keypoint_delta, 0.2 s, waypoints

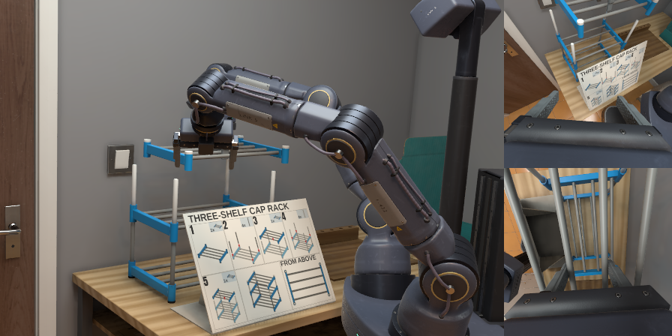R -84 299 1917, 1 100 0, -60 0 80, 68. L -93 254 1490, -5 76 65, 100 0 8, 110. Base. Camera 677, 1 17 98, 100 -6 0

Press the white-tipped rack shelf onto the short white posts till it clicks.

R471503483495501510505500494 L500500500 B500500500
